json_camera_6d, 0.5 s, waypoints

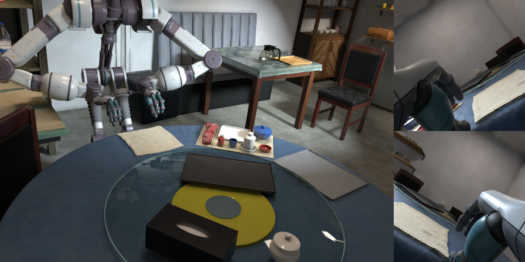R -410 -54 1723, 36 92 -19, 48 -35 -80, 42, tips 21 27 153, 30 89 155, 6 90 154. L -217 -101 1859, 30 93 -23, -43 34 83, 42, tips 21 -27 153, 30 -89 154, 6 -89 154. Base. Camera 794, 9 -90 -43
{"right": {"position": [-0.410, -0.054, 1.723], "rotation": [0.799, -0.196, 0.569, 0.484, -0.352, -0.801], "gripper": 0.042, "thumb": [0.021, 0.027, 0.153], "index": [0.030, 0.089, 0.155], "middle": [0.006, 0.090, 0.154]}, "left": {"position": [-0.217, -0.101, 1.859], "rotation": [-0.852, 0.148, -0.502, -0.432, 0.342, 0.835], "gripper": 0.042, "thumb": [0.021, -0.027, 0.153], "index": [0.030, -0.089, 0.154], "middle": [0.006, -0.089, 0.154]}, "base": [0.000, 0.000, 0.000]}

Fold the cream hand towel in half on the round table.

{"right": {"position": [-0.386, 0.008, 1.736], "rotation": [0.831, -0.172, 0.529, 0.445, -0.363, -0.818], "gripper": 0.059, "thumb": [0.021, 0.019, 0.153], "index": [0.030, 0.097, 0.155], "middle": [0.006, 0.097, 0.154]}, "left": {"position": [-0.224, -0.027, 1.843], "rotation": [-0.837, 0.161, -0.522, -0.442, 0.364, 0.820], "gripper": 0.059, "thumb": [0.021, -0.019, 0.153], "index": [0.030, -0.098, 0.154], "middle": [0.006, -0.098, 0.154]}, "base": [0.000, 0.000, 0.000]}
